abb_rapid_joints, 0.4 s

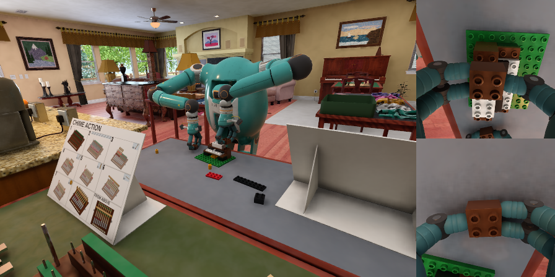R joints 72 39 -78 114 67 -84 -103, 344 -58 5, 1 1 -100, -98 -21 -1, 26, tips 0 -23 129, 12 20 130, -12 20 130. L joints 91 61 -90 121 -93 70 68, 368 155 83, -1 -2 -100, 98 -18 -1, 26, tips 0 23 129, 12 -20 130, -12 -21 130. Torso joints 480. Base. Camera 1183 609 436, -78 -53 -33, -55 83 -4
T_ROB_R: MoveAbsJ [71.7,39.0,-77.6,113.8,67.4,-83.8,-102.7], vmax, fine, tool0;
T_ROB_R: g_MoveTo 26.4;
T_ROB_R: Set_thumb [0.0,-23.1,128.7];
T_ROB_R: Set_index [11.5,20.4,129.7];
T_ROB_R: Set_middle [-11.5,20.3,129.8];
T_ROB_L: MoveAbsJ [90.8,61.3,-90.4,121.1,-93.4,70.2,68.3], vmax, fine, tool0;
T_ROB_L: g_MoveTo 26.3;
T_ROB_L: Set_thumb [0.0,22.9,129.3];
T_ROB_L: Set_index [11.5,-20.4,130.1];
T_ROB_L: Set_middle [-11.5,-20.6,130.2];
Set_torso [479.9];
Set_base [0.0,0.0,0.0];

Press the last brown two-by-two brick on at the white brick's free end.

T_ROB_R: MoveAbsJ [72.1,39.2,-77.3,114.2,67.9,-84.2,-102.5], vmax, fine, tool0;
T_ROB_R: g_MoveTo 11.9;
T_ROB_R: Set_thumb [0.0,-14.4,124.4];
T_ROB_R: Set_index [11.5,12.7,126.8];
T_ROB_R: Set_middle [-11.5,12.6,126.8];
T_ROB_L: MoveAbsJ [90.8,61.4,-90.3,121.1,-93.4,70.2,68.2], vmax, fine, tool0;
T_ROB_L: g_MoveTo 11.4;
T_ROB_L: Set_thumb [0.0,13.8,125.8];
T_ROB_L: Set_index [11.5,-12.9,127.2];
T_ROB_L: Set_middle [-11.5,-12.1,127.2];
